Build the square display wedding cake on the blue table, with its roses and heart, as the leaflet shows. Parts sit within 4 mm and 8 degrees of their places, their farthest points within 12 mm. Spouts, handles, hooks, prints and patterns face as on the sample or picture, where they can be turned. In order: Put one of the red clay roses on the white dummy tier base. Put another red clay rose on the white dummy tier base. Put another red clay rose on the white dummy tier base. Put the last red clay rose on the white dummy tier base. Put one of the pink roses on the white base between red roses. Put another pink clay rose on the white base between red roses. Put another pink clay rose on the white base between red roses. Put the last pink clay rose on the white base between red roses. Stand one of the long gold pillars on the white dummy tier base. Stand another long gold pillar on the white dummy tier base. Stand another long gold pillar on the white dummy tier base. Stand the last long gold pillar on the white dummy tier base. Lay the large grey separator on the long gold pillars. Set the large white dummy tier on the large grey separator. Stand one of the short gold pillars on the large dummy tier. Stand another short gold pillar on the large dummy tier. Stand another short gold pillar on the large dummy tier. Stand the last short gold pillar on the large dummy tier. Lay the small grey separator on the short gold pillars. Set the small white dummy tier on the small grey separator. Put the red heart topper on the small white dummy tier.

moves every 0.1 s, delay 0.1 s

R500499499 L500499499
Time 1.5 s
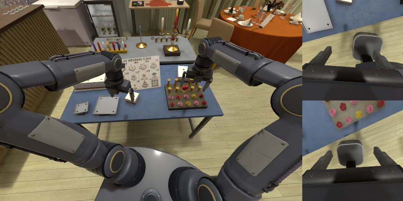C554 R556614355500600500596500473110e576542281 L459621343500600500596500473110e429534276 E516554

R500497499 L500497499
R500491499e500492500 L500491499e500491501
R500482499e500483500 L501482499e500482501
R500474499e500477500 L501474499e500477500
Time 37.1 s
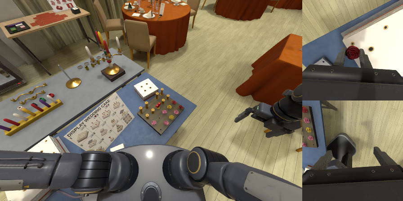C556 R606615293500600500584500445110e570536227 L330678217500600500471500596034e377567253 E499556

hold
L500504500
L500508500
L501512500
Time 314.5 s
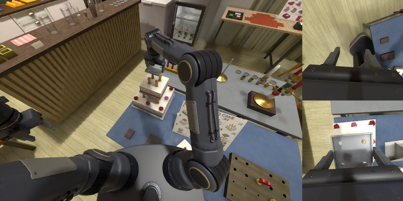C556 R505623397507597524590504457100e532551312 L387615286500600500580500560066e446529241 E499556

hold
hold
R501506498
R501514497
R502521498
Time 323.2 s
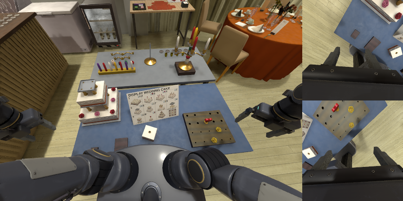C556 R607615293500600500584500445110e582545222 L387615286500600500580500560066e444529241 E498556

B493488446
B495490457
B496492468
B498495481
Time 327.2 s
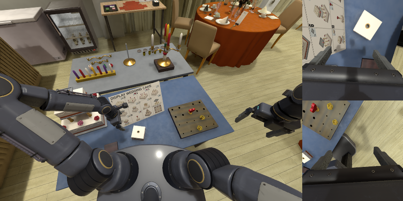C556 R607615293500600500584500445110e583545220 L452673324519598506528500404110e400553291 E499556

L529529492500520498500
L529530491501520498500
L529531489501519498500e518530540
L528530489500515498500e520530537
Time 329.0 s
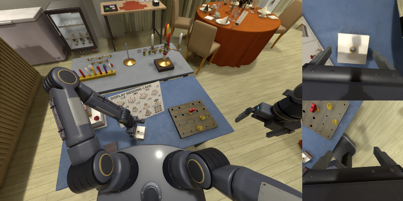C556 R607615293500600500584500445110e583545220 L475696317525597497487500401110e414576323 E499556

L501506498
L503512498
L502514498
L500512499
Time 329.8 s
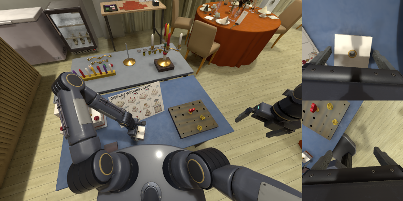C556 R607615293500600500584500445110e583545220 L476705316525597497487500401110e414586326 E499556

L499512500
L499510500
hold
hold
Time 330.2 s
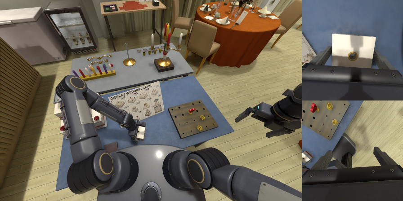C556 R607615293500600500584500445110e583545220 L476709316525597497487500401110e413591328 E499556

hold
L500500499500500501476
hold
hold
hold
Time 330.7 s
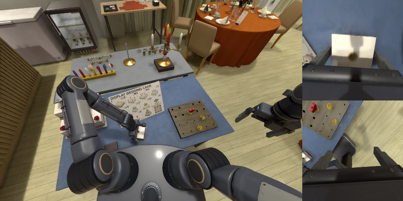C556 R607615293500600500584500445110e583545220 L476709316524597497487500401110e413592328 E499556

hold
hold
hold
L499500499501500499496
hold
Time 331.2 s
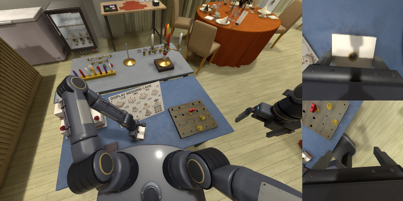C556 R607615293500600500584500445110e583545220 L476709316524597497487500401090e413592328 E499556

hold
L500500500500500500500
hold
hold
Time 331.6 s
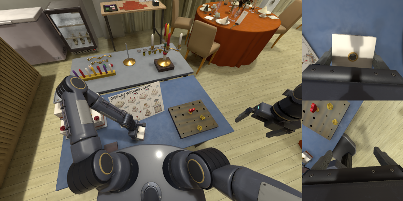C556 R607615293500600500584500445110e583545220 L476709316524597497487500401090e413592328 E499556

hold
L500495499
L499490499
L496484500
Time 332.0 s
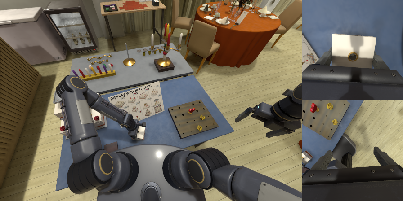C556 R607615293500600500584500445110e583545220 L476708316524597497487500401090e413591328 E499556

L493478502
L486466504500498500500
L479456506500495500500
L473450509500489500500
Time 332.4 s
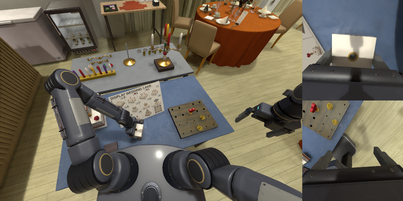C556 R607615293500600500584500445110e583545220 L471697317524597497489500401090e413579324 E499556

L468449511500483500500
L464449512500480500500
L462449512500479499500
L461449513500478499500
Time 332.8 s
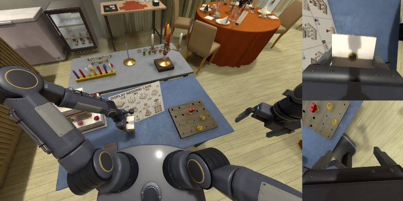C556 R607615293500600500584500445110e583545220 L458676323524597503513500401090e404559302 E499556

L461449513500478500500
L461450514500478500500
L461450514500478500500
L460452515500477500500
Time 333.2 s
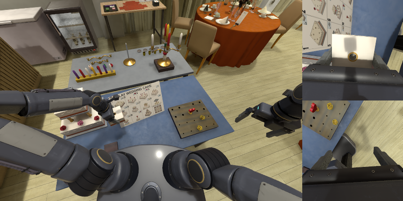C556 R607615293500600500584500445110e583545220 L442655328522597511543500410090e400546275 E499556

L457455515500476500500
L455462516500474500500
L454470516500474500500
L453476516500474500500
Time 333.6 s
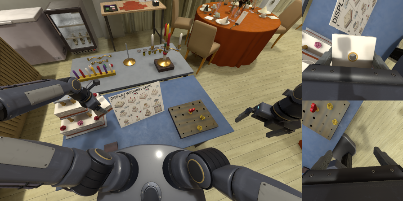C556 R607615293500600500584500445110e583545220 L424638335517597518572500431090e409538261 E499556

L452479516500474500500
L452481516500474500500
L453482516500474500500
L453484515500474500500
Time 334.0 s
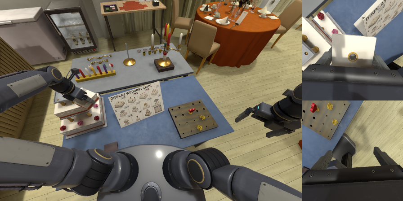C556 R607615293500600500584500445110e583545220 L404630342510597522592500462090e410537259 E499556

L452484515500474500500e487507507
L451485515500474501500e485509509
L451485515500473501500
L454486515501474500500
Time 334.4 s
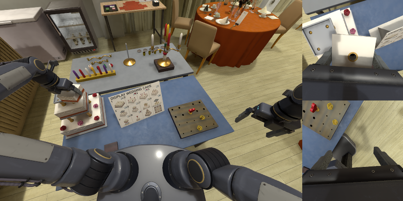C556 R607615293500600500584500445110e583545220 L384624348501597524600500499090e405540262 E499556

L457487514501476500500
L462489511500481500500
L469491509500486501500
L477493507500493501500
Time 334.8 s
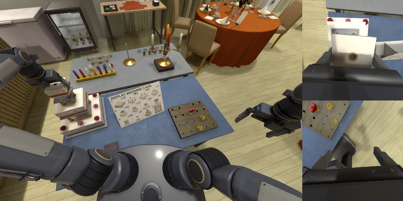C556 R607615293500600500584500445110e583545220 L367619353494597523596499529090e400544268 E499556

L484495505
L492496502
hold
hold
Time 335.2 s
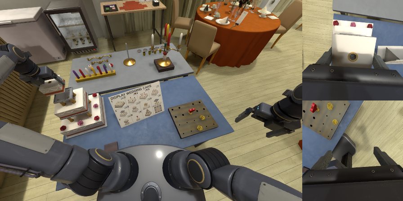C556 R607615293500600500584500445110e583545220 L361617355492597523594500533090e397547272 E499556

hold
hold
L501499499
L502499499
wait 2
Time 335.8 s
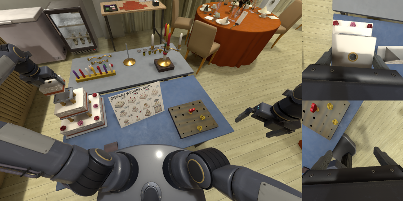C556 R607615293500600500584500445110e583545220 L362618355492597523594500533090e397547272 E499556

hold
L500504499501500500500
L500511498
L500518498
L501522499
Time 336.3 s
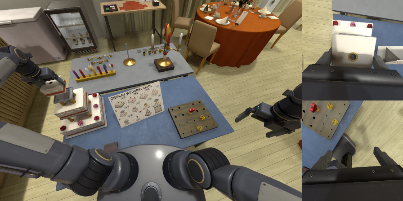C556 R607615293500600500584500445110e583545220 L361620355492597523594500533090e397547271 E499556

L500520499
L500517499
L500512499
L501509499
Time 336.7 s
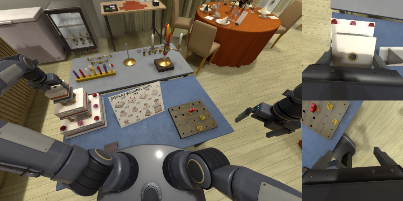C556 R607615293500600500584500445110e583545220 L361628355492597523594500533090e396549272 E499556

L501506499
L500504499
L500502499
L500501500
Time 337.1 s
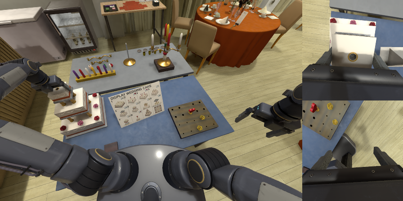C556 R607615293500600500584500445110e583545220 L361632355492597523594500533090e395549273 E499556

L500501500
L500501500
hold
hold
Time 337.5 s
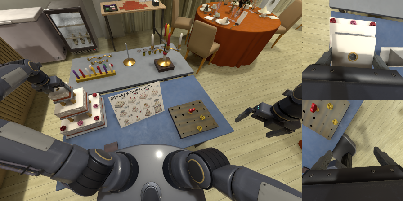C556 R607615293500600500584500445110e583545220 L361633355492597523594500533090e395550273 E499556

L501499499
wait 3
L500500499
L500500499501500500500
hold
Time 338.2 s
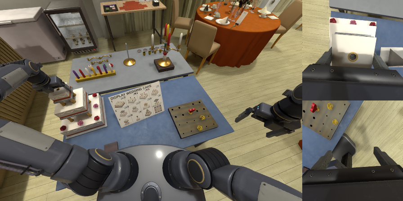C556 R607615293500600500584500445110e583545220 L361633355492597523594500533090e395550274 E499556

hold
L500501499500500500520
hold
hold
hold
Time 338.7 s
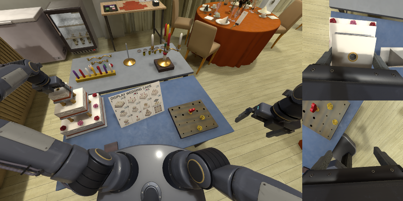C556 R607615293500600500584500445110e583545220 L361633355492597524594500533090e394550274 E499556

hold
hold
L501497499
L501489499
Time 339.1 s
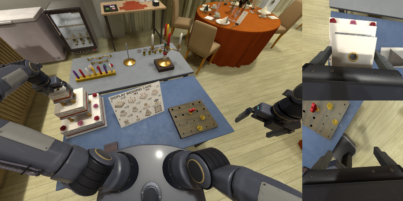C556 R607615293500600500584500445110e583545220 L361633355492597524594500533110e394550273 E499556

L501480500e502497495
L500472500
L503469499
L519473500
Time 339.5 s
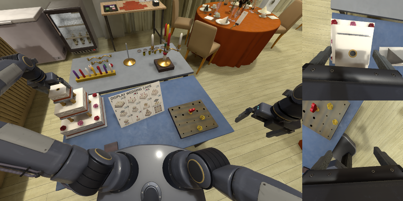C556 R607615293500600500584500445110e583545220 L361625355492597524594500533110e395549272 E499556

L538483500500501500500
L555490501500507500500
L563496501501512500500
L567501501501515500500
